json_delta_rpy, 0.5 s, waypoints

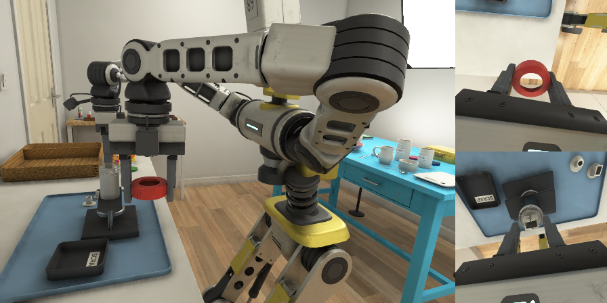R 481 -94 212, 0 0 -100, 5 -100 0, 42. L 394 245 236, 0 0 -100, -99 12 0, 56. Base. Camera 419 710 431, -31 -92 -25, -95 31 6

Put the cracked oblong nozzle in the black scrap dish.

{"right": {"position": {"x": -0.3, "y": 0.3, "z": -14.4}, "rotation": {"roll": 0.0, "pitch": -0.1, "yaw": 0.0}}, "left": {"position": {"x": 0.0, "y": -0.1, "z": 0.2}, "grip": 0.42}}
